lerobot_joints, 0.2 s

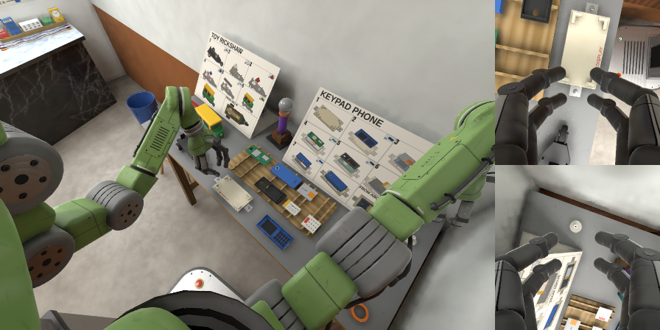R joints 17 28 67 16 118 129 -79, 613 -429 210, 5 -29 -95, -98 -19 1, 41, tips 18 -29 146, 18 28 147, -18 29 147, -18 -29 146. L joints 11 -28 73 69 141 156 115, 437 158 93, 1 -42 -91, -100 -1 0, 27, tips 18 21 146, 18 -21 146, -18 -21 146, -18 21 146. Torso joints 686. Base. Camera 141 -196 721, 47 36 -81, 59 -81 -1
{"right_j1.pos": 16.9, "right_j2.pos": 28.3, "right_j3.pos": 66.8, "right_j4.pos": 16.1, "right_j5.pos": 118.0, "right_j6.pos": 128.7, "right_j7.pos": -78.9, "right_grip.pos": 33, "right_thumb_x.pos": 18.4, "right_thumb_y.pos": -28.9, "right_thumb_z.pos": 146.1, "right_index_x.pos": 18.4, "right_index_y.pos": 28.2, "right_index_z.pos": 146.8, "right_middle_x.pos": -18.4, "right_middle_y.pos": 28.7, "right_middle_z.pos": 146.9, "right_ring_x.pos": -18.4, "right_ring_y.pos": -28.9, "right_ring_z.pos": 146.4, "left_j1.pos": 10.5, "left_j2.pos": -27.9, "left_j3.pos": 72.7, "left_j4.pos": 69.4, "left_j5.pos": 140.7, "left_j6.pos": 155.7, "left_j7.pos": 115.1, "left_grip.pos": 21, "left_thumb_x.pos": 18.5, "left_thumb_y.pos": 21.4, "left_thumb_z.pos": 146.1, "left_index_x.pos": 18.4, "left_index_y.pos": -21.4, "left_index_z.pos": 146.2, "left_middle_x.pos": -18.4, "left_middle_y.pos": -21.1, "left_middle_z.pos": 146.4, "left_ring_x.pos": -18.4, "left_ring_y.pos": 20.9, "left_ring_z.pos": 146.3, "t1.pos": 686.1, "forward.pos": 0.0, "left.pos": 0.0, "turn_left.pos": 0.0}

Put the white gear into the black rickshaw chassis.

{"right_j1.pos": 19.3, "right_j2.pos": 29.3, "right_j3.pos": 60.6, "right_j4.pos": 18.8, "right_j5.pos": 123.2, "right_j6.pos": 121.9, "right_j7.pos": -78.6, "right_grip.pos": 33, "right_thumb_x.pos": 18.4, "right_thumb_y.pos": -29.8, "right_thumb_z.pos": 147.0, "right_index_x.pos": 18.4, "right_index_y.pos": 28.0, "right_index_z.pos": 146.8, "right_middle_x.pos": -18.4, "right_middle_y.pos": 28.1, "right_middle_z.pos": 147.0, "right_ring_x.pos": -18.4, "right_ring_y.pos": -28.5, "right_ring_z.pos": 147.2, "left_j1.pos": 10.6, "left_j2.pos": -27.9, "left_j3.pos": 72.8, "left_j4.pos": 69.3, "left_j5.pos": 140.7, "left_j6.pos": 155.7, "left_j7.pos": 115.1, "left_grip.pos": 21, "left_thumb_x.pos": 18.5, "left_thumb_y.pos": 21.4, "left_thumb_z.pos": 146.2, "left_index_x.pos": 18.4, "left_index_y.pos": -21.3, "left_index_z.pos": 146.3, "left_middle_x.pos": -18.4, "left_middle_y.pos": -20.6, "left_middle_z.pos": 146.6, "left_ring_x.pos": -18.4, "left_ring_y.pos": 22.0, "left_ring_z.pos": 146.1, "t1.pos": 686.1, "forward.pos": 0.0, "left.pos": 0.3, "turn_left.pos": 0.0}
